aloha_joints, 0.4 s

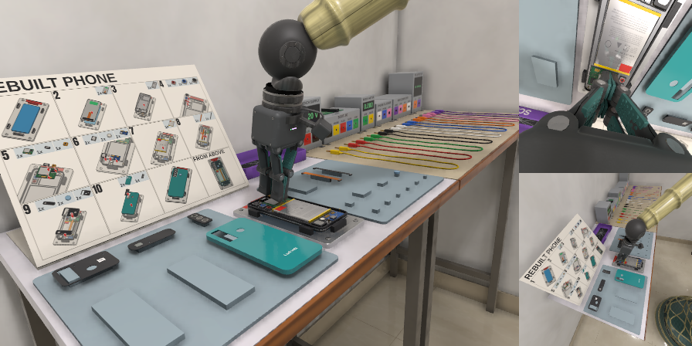R joints 143 22 34 103 -53 -53 50, 773 -126 927, 21 -1 -98, 3 100 0, 0. Torso joints 442. Camera 370 319 1140, 67 -69 -29, -73 -68 -7
[2.495, 0.387, 0.597, 1.794, -0.921, -0.923, 0.868, 0.00, 0.442]

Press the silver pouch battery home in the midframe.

[2.500, 0.394, 0.604, 1.796, -0.900, -0.946, 0.857, 0.00, 0.442]
